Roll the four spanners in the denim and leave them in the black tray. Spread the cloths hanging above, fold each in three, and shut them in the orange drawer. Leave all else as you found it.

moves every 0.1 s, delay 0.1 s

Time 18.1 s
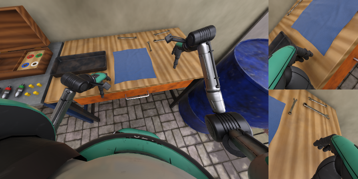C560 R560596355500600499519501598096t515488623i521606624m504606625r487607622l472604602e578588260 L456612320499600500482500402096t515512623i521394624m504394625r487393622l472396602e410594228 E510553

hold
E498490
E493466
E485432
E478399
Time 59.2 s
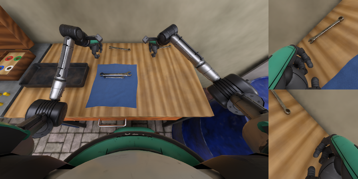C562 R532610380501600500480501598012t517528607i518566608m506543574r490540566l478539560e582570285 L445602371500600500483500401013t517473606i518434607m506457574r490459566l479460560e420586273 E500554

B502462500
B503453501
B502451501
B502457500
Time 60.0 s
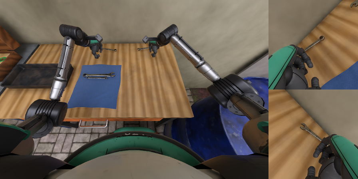C562 R531610380500600500480500598012t517528607i518566608m506543574r490540566l478539560e581570286 L444601371499600500483499401013t517473606i518434607m506457574r490459566l479460560e418586273 E500554

B504501502
hold
hold
B501499500
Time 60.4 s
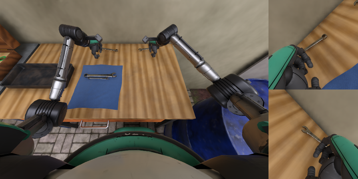C562 R532610379501600499480501598012t517528607i518566608m506543574r490540566l478539560e583570285 L444602371500600499483499401013t517473606i518434607m506457574r490459566l479460560e420586272 E500554

B502500501
B503500502
B503500502
B504500502
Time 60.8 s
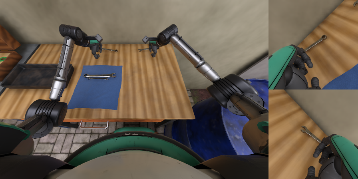C562 R532609380501600500480500598012t517528607i518566608m506543574r490540566l478539560e582570286 L444602371500600500483500401013t517473606i518434607m506457574r490459566l479460560e420586273 E500554

B505500501
B505500502
B505500502
B505500503
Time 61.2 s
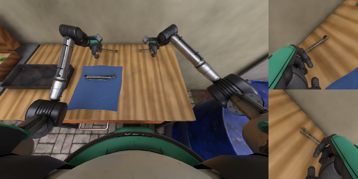C562 R532609380501600500480500598012t517528607i518566608m506543574r490540566l478539560e582570286 L444602371500600500483500401013t517473606i518434607m506457574r490459566l479460560e420586273 E500554

B505500502
B505500502
B505500502
B506500503
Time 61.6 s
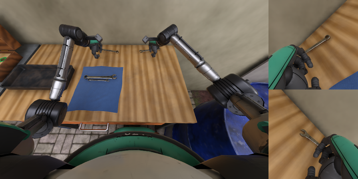C562 R532610380501600500480501598012t517528607i518566608m506543574r490540566l478539560e582570286 L444602371500600500483500401013t517473606i518434607m506457574r490459566l479460560e420586273 E500554

B498502499
B493505497
B492506497
hold
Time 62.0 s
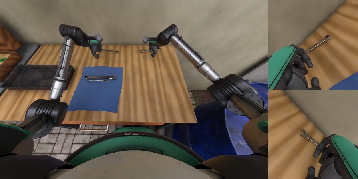C562 R531610379500600499480501598012t517528607i518566608m506543574r490540566l478539560e582570285 L444602371500600499483499401013t517473606i518434607m506457574r490459566l479460560e419586272 E500554

hold
hold
hold
hold
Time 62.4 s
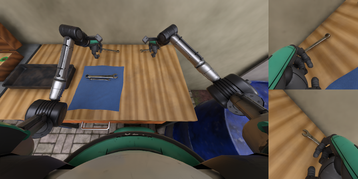C562 R532610380501600500480501598012t517528607i518566608m506543574r490540566l478539560e582570285 L444602371500600500483500401013t517473606i518434607m506457574r490459566l479460560e420586272 E500554

hold
hold
hold
hold
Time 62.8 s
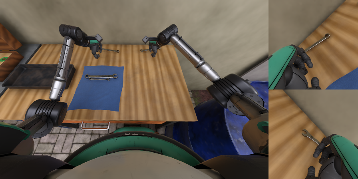C562 R532609380501600500480500598012t517528607i518566608m506543574r490540566l478539560e582570286 L444602371500600500483500401013t517473606i518434607m506457574r490459566l479460560e420586273 E500554

hold
hold
hold
hold
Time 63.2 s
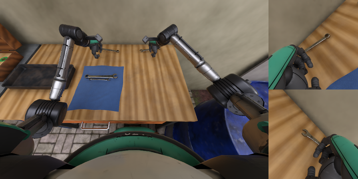C562 R532610380501600500480501598012t517528607i518566608m506543574r490540566l478539560e582570286 L444602371500600500483500401013t517473606i518434607m506457574r490459566l479460560e420586273 E500554

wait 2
B498500499
B496500498
B495500498
B495500498
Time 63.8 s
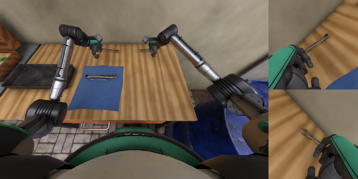C562 R532610379501600499480501598012t517528607i518566608m506543574r490540566l478539560e582570285 L444602371500600499483499401013t517473606i518434607m506457574r490459566l479460560e420586272 E500554

B501500499
B503499490
B502498475
B500498466
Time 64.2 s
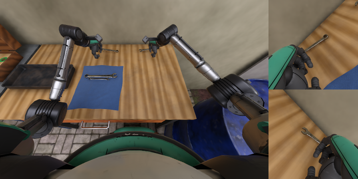C561 R532609380501600500480500598012t517528607i518566608m506543574r490540566l478539560e583570286 L444602371500600500483500401013t517473606i518434607m506457574r490459566l479460560e420586273 E500554

B500498470
B500498484
hold
hold
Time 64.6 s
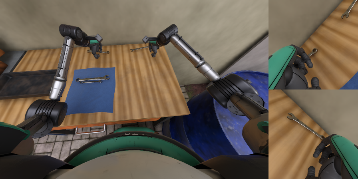C561 R531609380500600500480500598012t517528607i518566608m506543574r490540566l478539560e582570286 L444601371499600500483500401013t517473606i518434607m506457574r490459566l479460560e419586273 E500554

hold
hold
hold
hold
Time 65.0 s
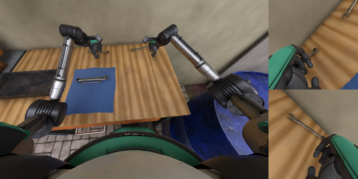C562 R532610380501600500480501598012t517528607i518566608m506543574r490540566l478539560e582570285 L444602371500600500483500401013t517473606i518434607m506457574r490459566l479460560e420586272 E500554

hold
hold
L497500505
L493500512500499500500
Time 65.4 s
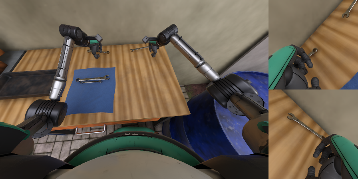C562 R532610380501600500480501598012t517528607i518566608m506543574r490540566l478539560e582570285 L444602371500600500483500401013t517473606i518434607m506457574r490459566l479460560e420586273 E500554

L490501518
L488502522500499500500
L486504524500498500500
L485506525501498500500
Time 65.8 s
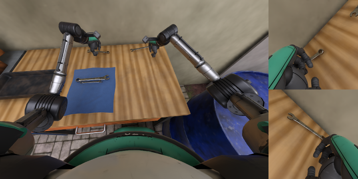C562 R532610380501600500480501598012t517528607i518566608m506543574r490540566l478539560e582570286 L440603379500600499484499401013t517473606i518434607m506457574r490459566l479460560e420583277 E500554

L486508525501498500500
L487509524
L488511523501498500500
L489512522
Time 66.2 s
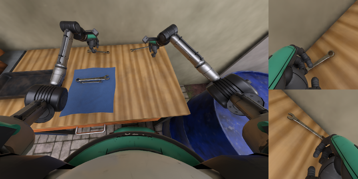C562 R532610380501600500480501598012t517528607i518566608m506543574r490540566l478539560e582570286 L434606390500600499487499401013t517473606i518434607m506457574r490459566l479460560e422577284 E500554

L490513521501498500500
L491514520
L492516517
L493517514
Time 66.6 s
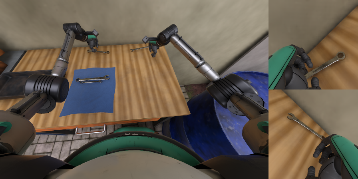C562 R532610380501600500480501598012t517528607i518566608m506543574r490540566l478539560e582570286 L430612399501600500489500401013t517473606i518434607m506457574r490459566l479460560e425571290 E500554

L495516510
L496512507
L498507504
L500502501
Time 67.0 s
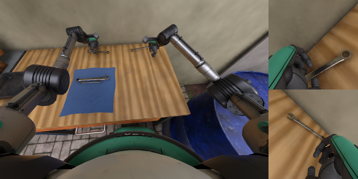C562 R532610380501600500480501598012t517528607i518566608m506543574r490540566l478539560e582570285 L428618403501600500489500401013t517473606i518434607m506457574r490459566l479460560e428565295 E500554

hold
hold
L500501500500499501500
L500502501
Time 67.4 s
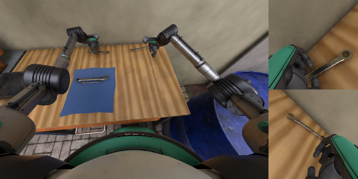C562 R532610380501600500480501598012t517528607i518566608m506543574r490540566l478539560e582570286 L428619403500600500489500401013t517473606i518434607m506457574r490459566l479460560e429564295 E500554

L500504502
L499505502
L499506502
L499505503
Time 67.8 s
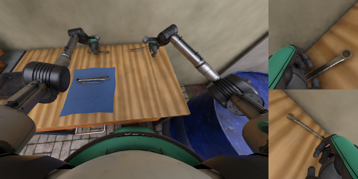C562 R532610380501600500480501598012t517528607i518566608m506543574r490540566l478539560e582570286 L428621403500600500490500401013t517473606i518434607m506457574r490459566l479460560e430563296 E500554

L499504502
L499503501
L500501501500500501500
hold
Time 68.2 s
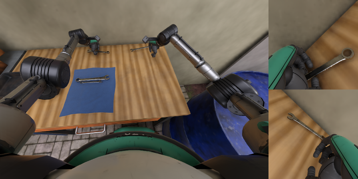C562 R532610380501600500480501598012t517528607i518566608m506543574r490540566l478539560e582570286 L428622404500600500490500401013t517473606i518434607m506457574r490459566l479460560e431559298 E500554

hold
hold
L499500499
L499501499
hold
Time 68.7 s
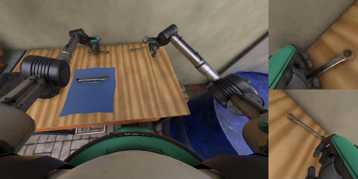C562 R532610380501600500480501598012t517528607i518566608m506543574r490540566l478539560e582570286 L428622404499600500490500401013t517473606i518434607m506457574r490459566l479460560e431559298 E500554

L500501500i500499501
hold
hold
Li499499501
